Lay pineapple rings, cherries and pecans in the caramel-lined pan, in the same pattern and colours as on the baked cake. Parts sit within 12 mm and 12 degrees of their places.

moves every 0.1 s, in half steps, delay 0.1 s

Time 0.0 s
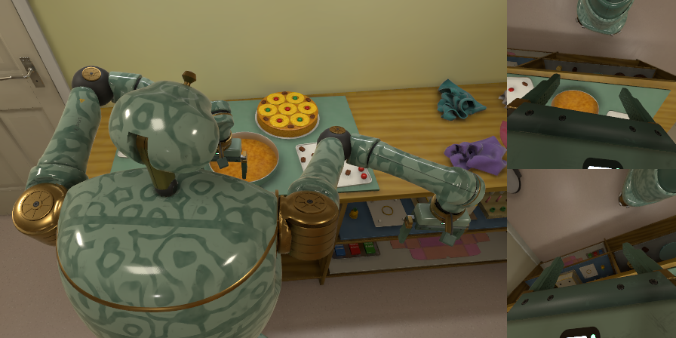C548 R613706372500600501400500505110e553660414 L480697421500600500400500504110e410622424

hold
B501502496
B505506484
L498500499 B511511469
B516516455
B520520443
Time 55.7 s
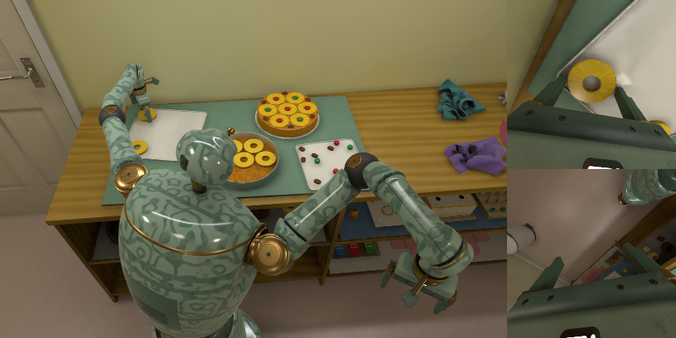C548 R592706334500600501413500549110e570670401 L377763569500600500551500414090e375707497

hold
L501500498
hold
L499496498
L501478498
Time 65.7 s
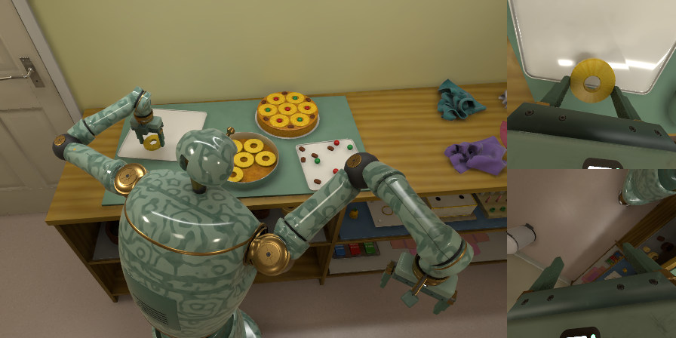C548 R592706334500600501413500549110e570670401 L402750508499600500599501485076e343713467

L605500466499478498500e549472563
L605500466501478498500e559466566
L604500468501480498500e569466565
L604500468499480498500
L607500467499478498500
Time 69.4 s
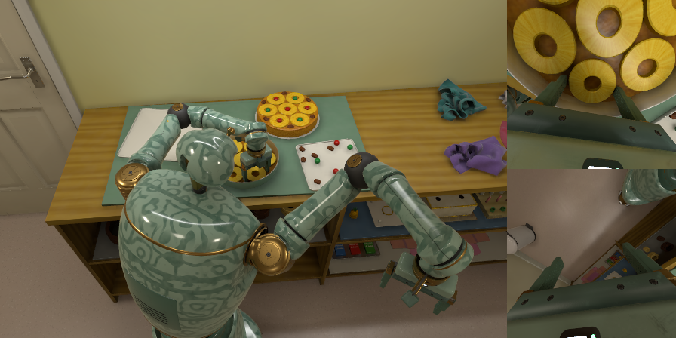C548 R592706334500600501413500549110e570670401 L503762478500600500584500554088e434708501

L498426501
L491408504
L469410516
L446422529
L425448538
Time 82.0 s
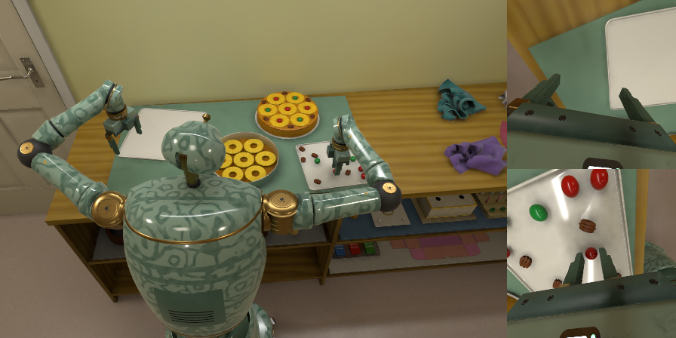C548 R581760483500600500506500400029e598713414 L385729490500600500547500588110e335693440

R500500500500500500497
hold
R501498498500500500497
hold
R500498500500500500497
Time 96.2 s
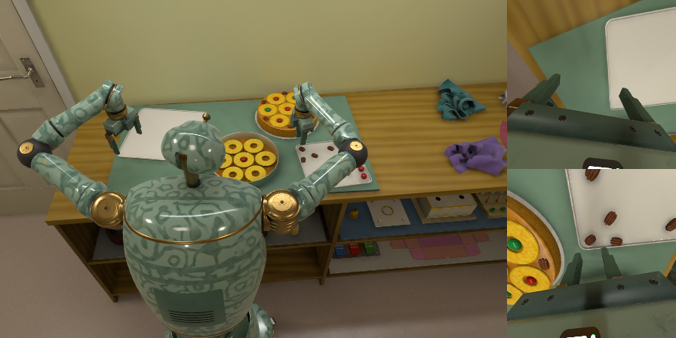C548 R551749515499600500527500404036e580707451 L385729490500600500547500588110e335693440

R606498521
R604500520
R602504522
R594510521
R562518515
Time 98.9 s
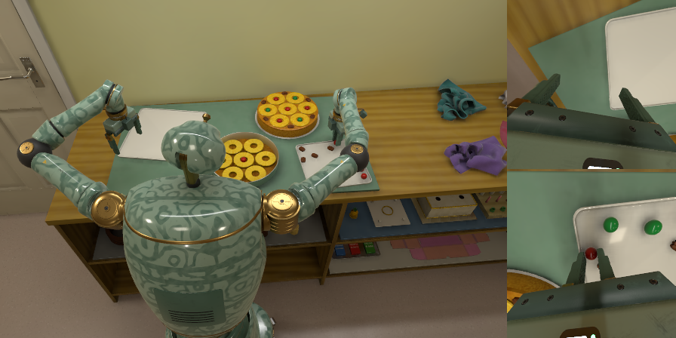C548 R587760522500600500527500404022e581710450 L385729490500600500547500588110e335693440

hold
R501496498500500500496
R499476498500500500509
R493456496
R468446487
R440446475
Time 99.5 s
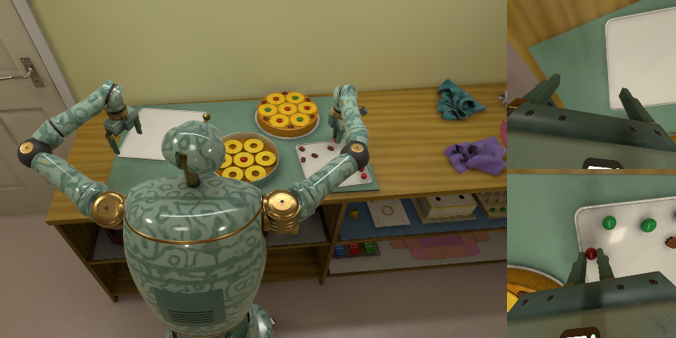C548 R587756522500600500527500404021e581708450 L385729490500600500547500588110e335693440

R418462465
R407480460
R401494459
R400498456
R400500456
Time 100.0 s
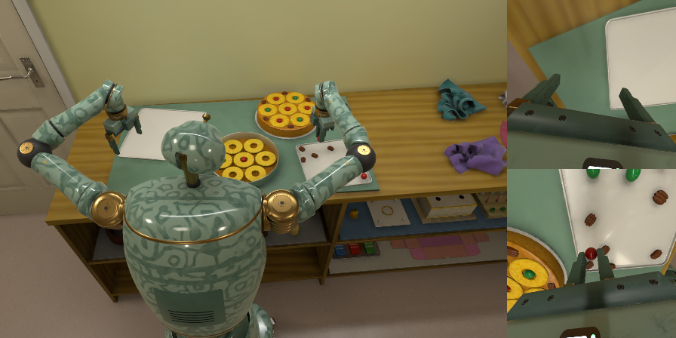C548 R565747513500600501527501404021e585706445 L385729490500600500547500588110e335693440

R400500458500500500500
R400500458
R400500458
R401500459
R400500458
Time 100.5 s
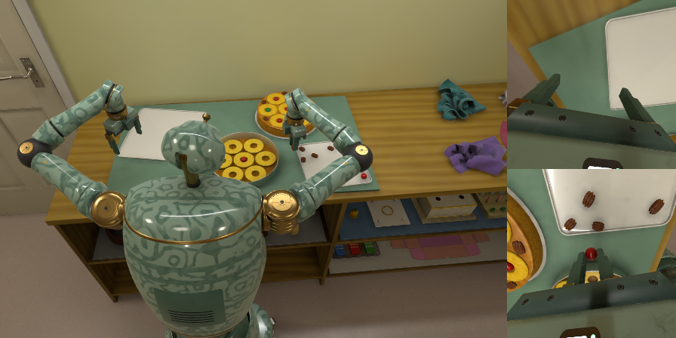C548 R538747502501600501527501404021e583707448 L385729490500600500547500588110e335693440

R399498460
R401498460
R401500459
R400500458
R401500460
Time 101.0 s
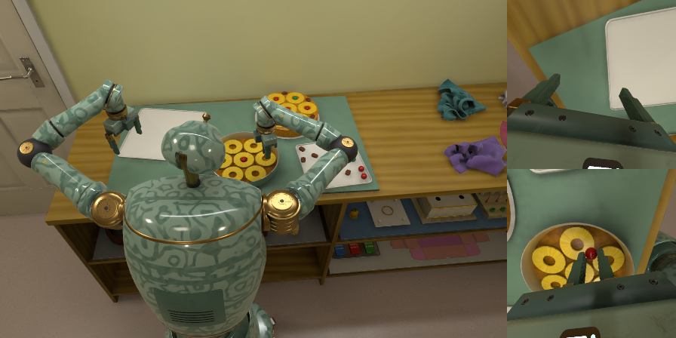C548 R511748492500600500527500404021e572709459 L385729490500600500547500588110e335693440

R401502460
R405508462
R414516464
R442524476501500502500
R474528489
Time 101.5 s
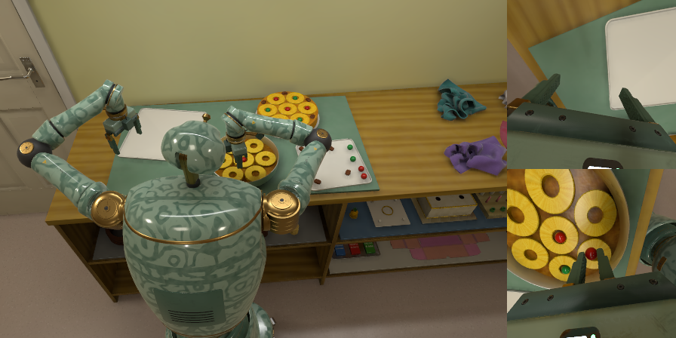C548 R484750481500600499527499404021e553712472 L385729490500600500547500588110e335693440

R491522494
R497510497500500500500
R498504499
hold
hold
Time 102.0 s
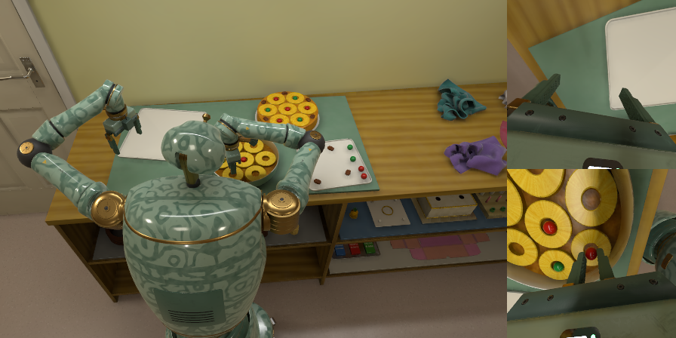C548 R481754480500600500527500404021e550716473 L385729490500600500547500588110e335693440

hold
R501498498
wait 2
R498510499
R494522498
R494522498
R498516499500500500510
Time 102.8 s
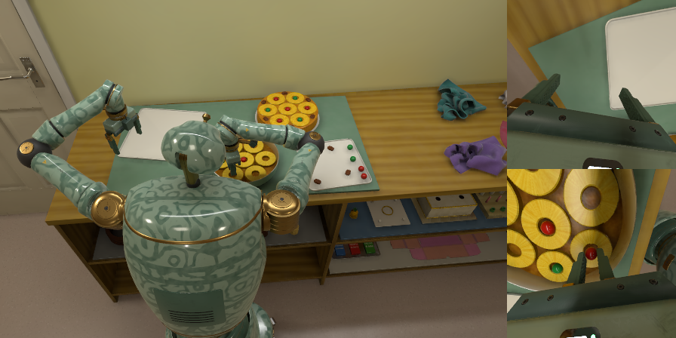C548 R480757480500600500526500404021e550718473 L385729490500600500547500588110e335693440

R501510498500500500507
hold
hold
R500494500
R504476501
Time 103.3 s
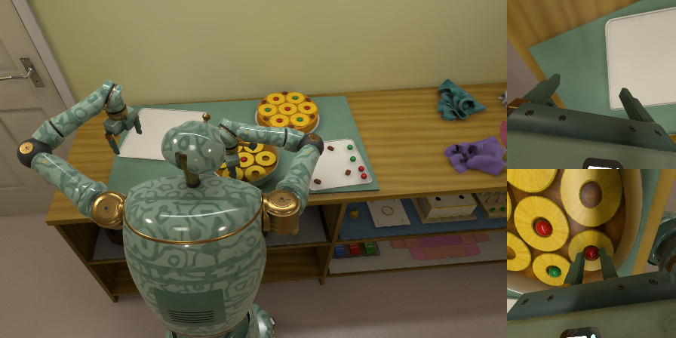C548 R480760480500600500526500404028e550719473 L385729490500600500547500588110e335693440

R514458502500500500508
R548456507
R580464511
R600478513
R606490514
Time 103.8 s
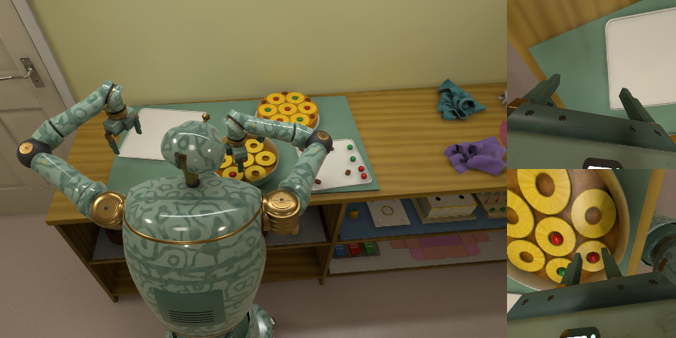C548 R489751482499600500527500404036e558713469 L385729490500600500547500588110e335693440

R608496515
R608498515
R607500517
R607500517
R607498517
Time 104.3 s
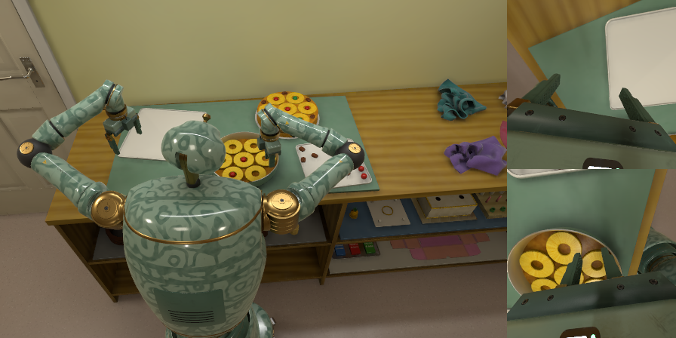C548 R519750486499600500527501404036e580711451 L385729490500600500547500588110e335693440

R607498517
R607498517
R607498517499500498500
R607500517
R607500517
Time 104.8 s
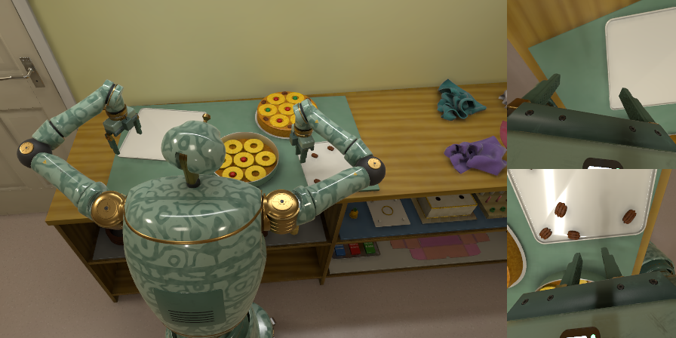C548 R549749491499600500527500404036e591709435 L385729490500600500547500588110e335693440

R607498517
R607498519500500500500
R609498519
R607500519
R605506518
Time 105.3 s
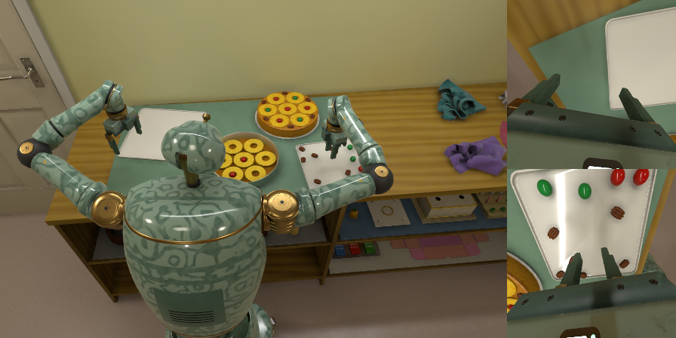C548 R578749495499600500527500404036e595709427 L385729490500600500547500588110e335693440

R597512516
R567520512
R533526507
R514520504
R504510501
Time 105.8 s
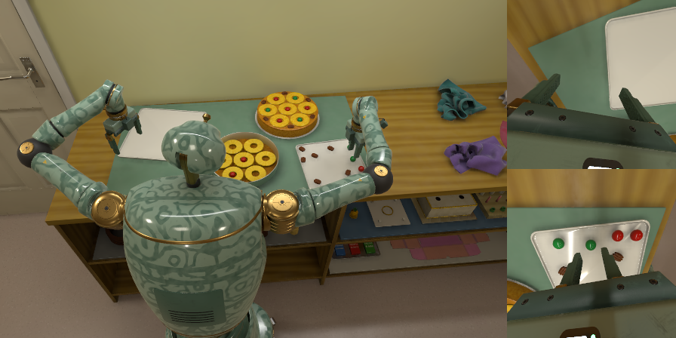C548 R600754498499600500527500404036e594710428 L385729490500600500547500588110e335693440

R502502501
hold
hold
hold
hold
R499512498500500500497
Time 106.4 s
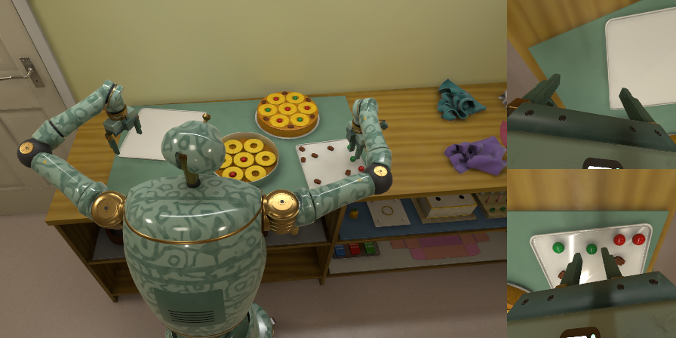C548 R600755499500600500527500404036e594710428 L385729490500600500547500588110e335693440

R499524498500500500496
R499524498
R499520498502500501497
hold
hold
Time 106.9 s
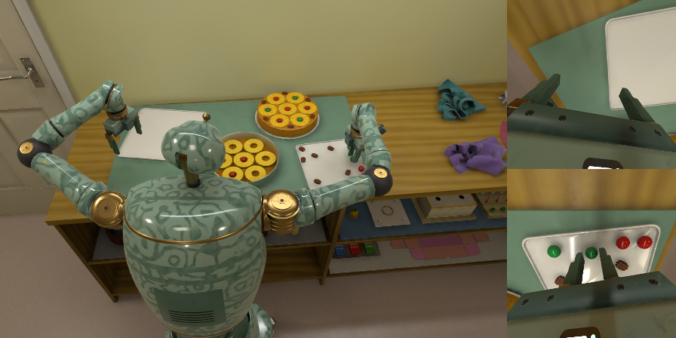C548 R600760498500600500527500404029e595712427 L385729490500600500547500588110e335693440

R502498501
R500500500500500500497
hold
R501498498500500500497
hold
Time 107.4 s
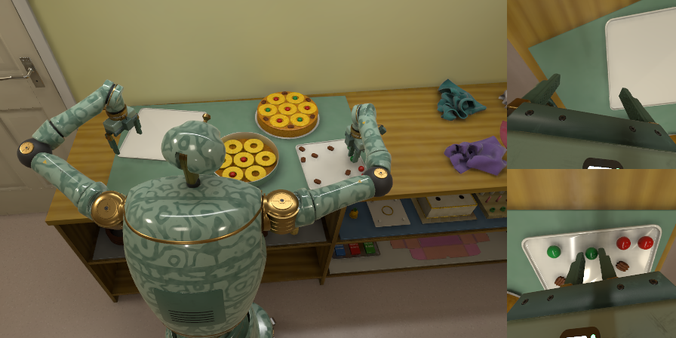C548 R600760498500600500527500404023e595712427 L385729490500600500547500588110e335693440

R501498498500500500497
hold
R500488500
R498468499
R478454496
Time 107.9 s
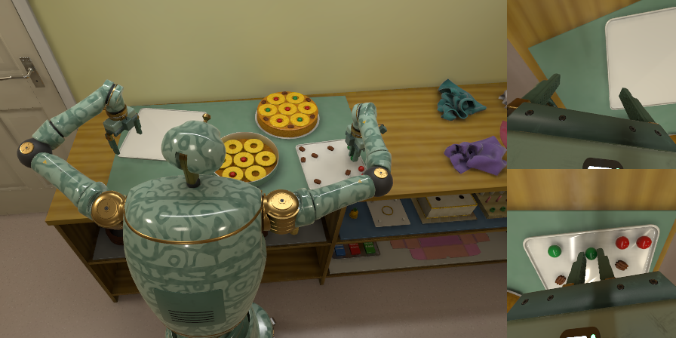C548 R600759498500600500527500404021e595712427 L385729490500600500547500588110e335693440

R449450490
R423458485
R408474481
R400488479
R398494478
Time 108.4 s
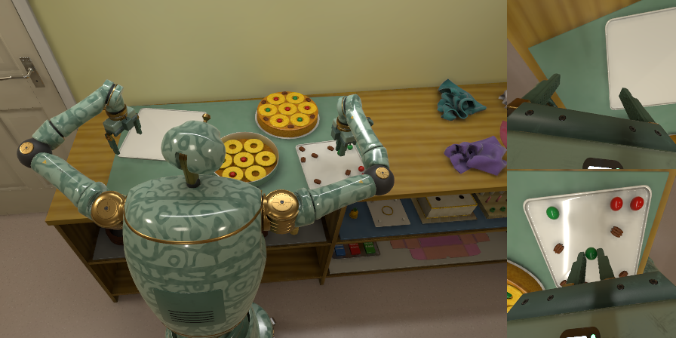C548 R582749495500600501527501404021e595709426 L385729490500600500547500588110e335693440

R398496478
R398496480
R396498480
R398498478500500500500e484496537
R398496478e480494542
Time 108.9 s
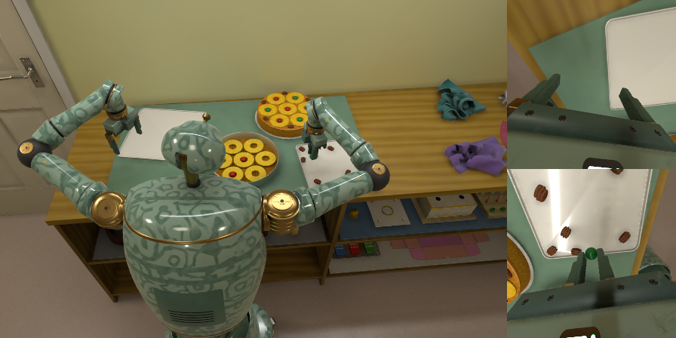C548 R554748490500600500527500404021e593710431 L385729490500600500547500588110e335693440

R398496480
R396496480
R398498480
R398498480
R398498480
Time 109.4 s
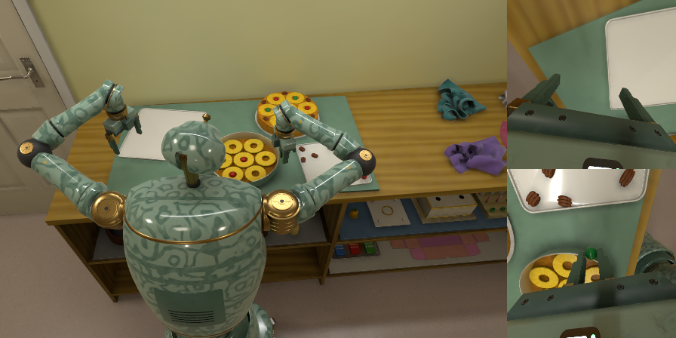C548 R527747485500600500527500404021e586710445 L385729490500600500547500588110e335693440

R401506481
R406518480
R428526484
R461532491
R488526497
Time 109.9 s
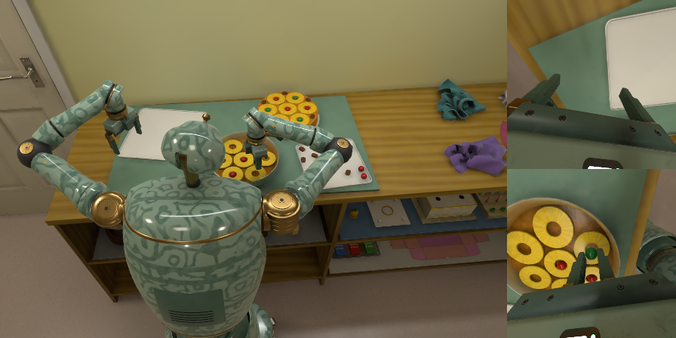C548 R503751481500600500527500404021e571713461 L385729490500600500547500588110e335693440

R499516498
R499506498
R498502499
hold
hold
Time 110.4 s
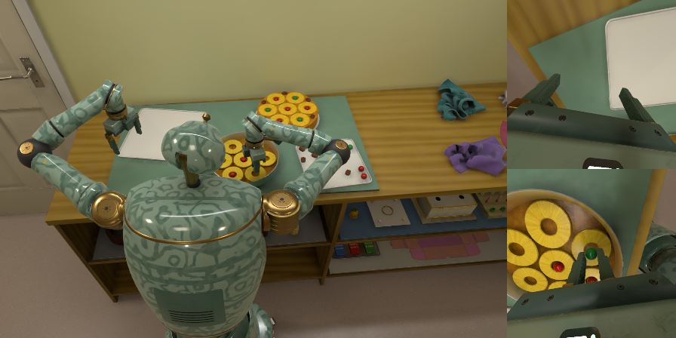C548 R503754481500600500527500404021e570716461 L385729490500600500547500588110e335693440

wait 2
R499512498
R497522497
R497522497
R498518499502500501506
hold
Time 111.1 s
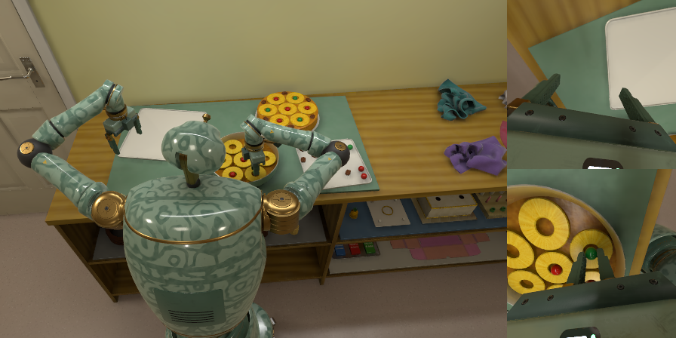C548 R502758481500600500527500404021e570718461 L385729490500600500547500588110e335693440

hold
hold
R501496498
R501478498
R506458500501498498509
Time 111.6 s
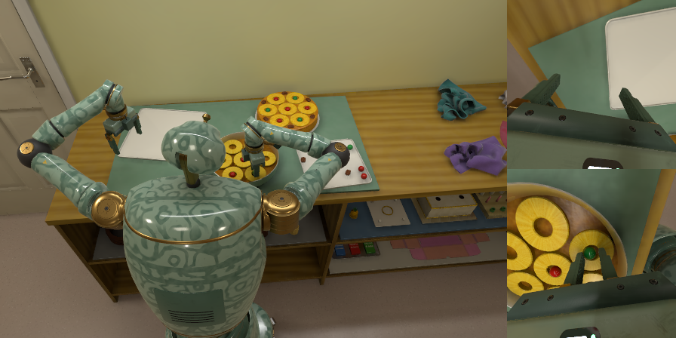C548 R502759481500600501527501404027e570719461 L385729490500600500547500588110e335693440

R527446499501486498500
R553444496498472499500
R578458494498466501500
R590480496498464501500
R595494495500464500500
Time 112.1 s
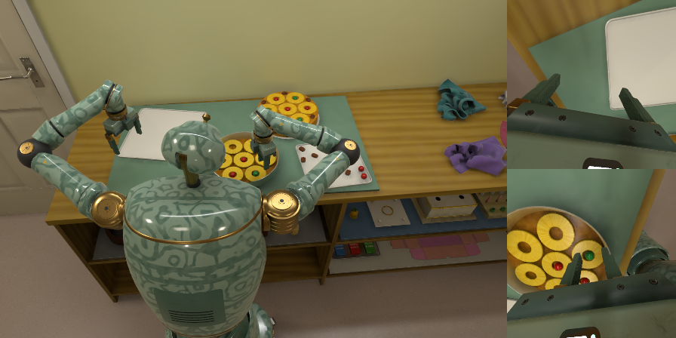C548 R513747481500600500543500410036e578710454 L385729490500600500547500588110e335693440

R597500493500464500500
R597502493500464500500
R597502495498464499500
R595502495498464499500
R595502495500464500500
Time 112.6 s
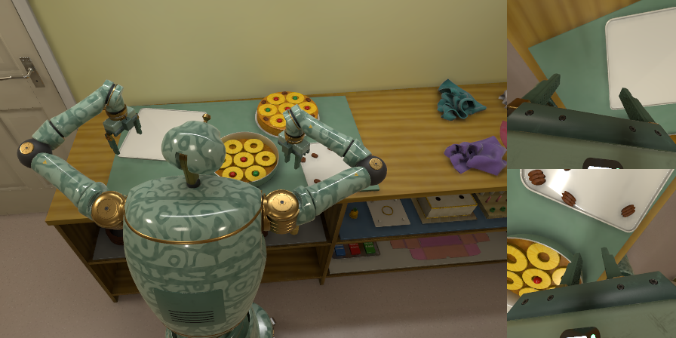C548 R539747479499600500571501429036e592708433 L385729490500600500547500588110e335693440

R597502495500464500500
R597502495501464498500
R597502495501464498500
R597502495500464500500
R597502495500462500500
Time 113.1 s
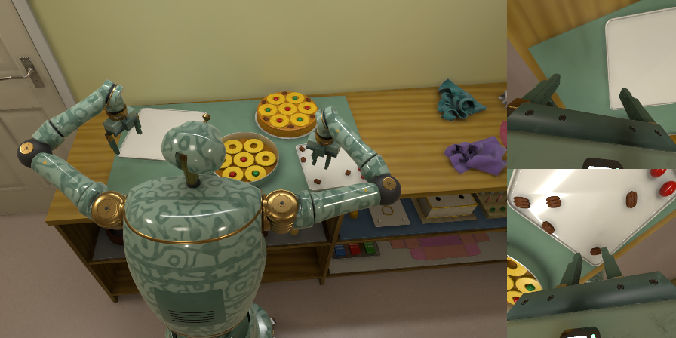C548 R566748478499600500590501457036e598710415 L385729490500600500547500588110e335693440

R596502497500462500500
R596502497501464498500
R596504497501464498500
R594510497500464500500
R586516497500468500500
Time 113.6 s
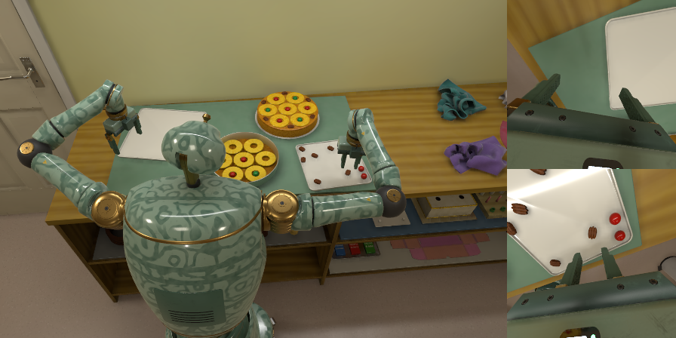C548 R593749476499600500600501490036e599711407 L385729490500600500547500588110e335693440

R558522499501476498500
R529524502501486498500
R510518501
R504508499
hold
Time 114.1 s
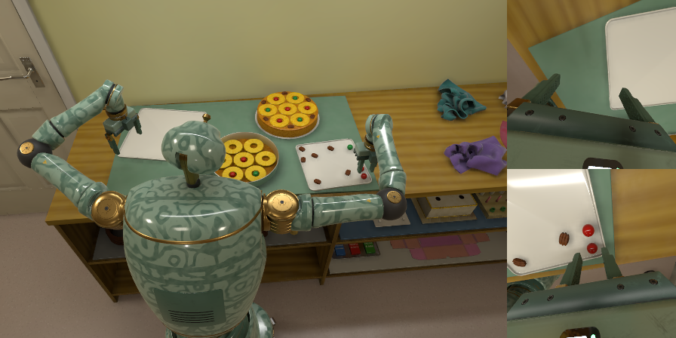C548 R607754476500600500600500509036e599712406 L385729490500600500547500588110e335693440

R500500500
hold
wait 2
R499512498500498500497
R499524496500498500496
R501526496
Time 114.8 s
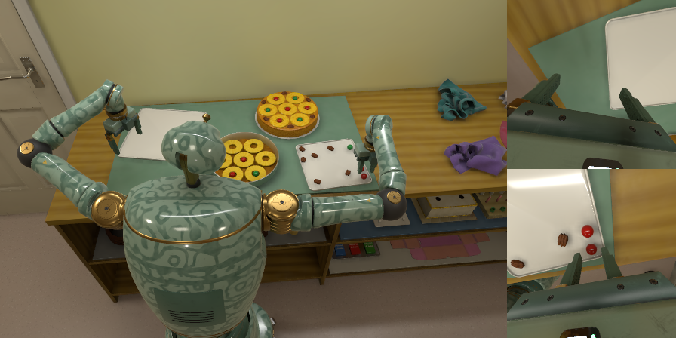C548 R607756476500600500600500509033e599712405 L385729490500600500547500588110e335693440

R501520498500500500497
R500512500
hold
hold
R499498498500500500497
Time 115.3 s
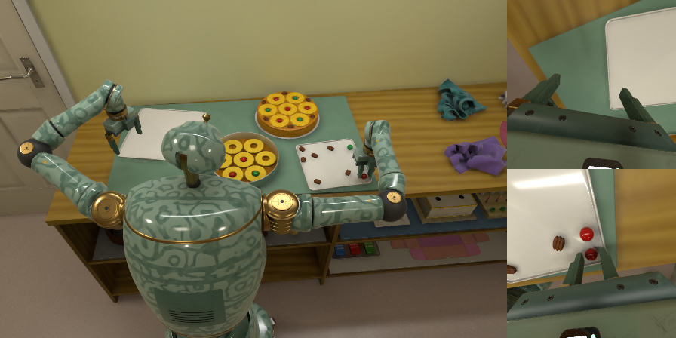C548 R607761476500600500600500510029e599712405 L385729490500600500547500588110e335693440

R499498498500500500496
hold
R500498500500500500497
hold
R500500500502500501497
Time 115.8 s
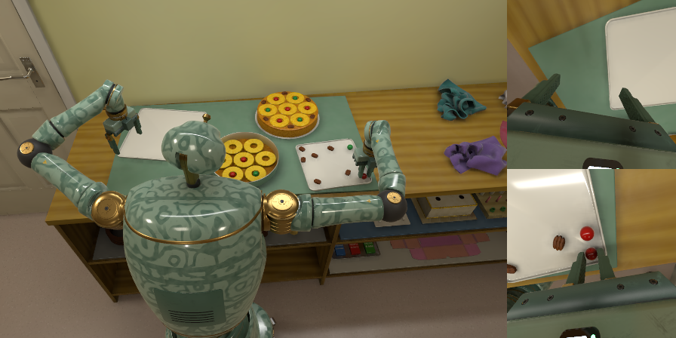C548 R607760476500600500600500510022e599712405 L385729490500600500547500588110e335693440

hold
hold
R501496498
R498476499
R491456502500498500500
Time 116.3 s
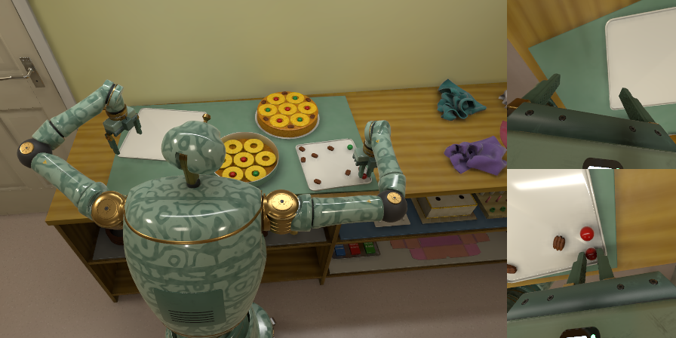C548 R607760476500600500600500510020e599712404 L385729490500600500547500588110e335693440

R464450511500484500500
R433454517500470500500
R413468522498464499500
R409484523498462499500
R404492524499462502500e495492540
